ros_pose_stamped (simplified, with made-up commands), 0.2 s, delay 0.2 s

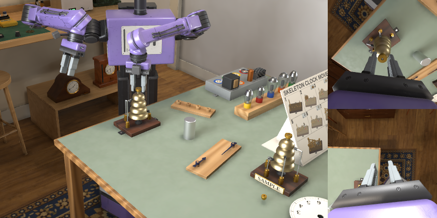R 495 -338 259, 29 -29 -91, -72 -70 0, 34. L 521 -55 186, 0 0 -100, 32 95 0, 33. Base. Camera 2053 -203 917, -87 15 -47, 15 99 3
right_pose: {position: {x: 0.4947, y: -0.3380, z: 0.2587}, orientation: {x: 0.901, y: -0.381, z: 0.193, w: 0.079}}
right_gripper: {position: 0.0338}
left_pose: {position: {x: 0.5206, y: -0.0553, z: 0.1858}, orientation: {x: -0.161, y: -0.987, z: 0.002, w: 0.000}}
left_gripper: {position: 0.0327}
base: {forward: 0.0000, left: 0.0000, turn_left: 0.000}

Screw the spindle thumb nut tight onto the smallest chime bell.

right_pose: {position: {x: 0.4948, y: -0.3379, z: 0.2587}, orientation: {x: 0.901, y: -0.381, z: 0.193, w: 0.079}}
left_pose: {position: {x: 0.5209, y: -0.0556, z: 0.1858}, orientation: {x: -0.032, y: -1.000, z: 0.001, w: 0.000}}
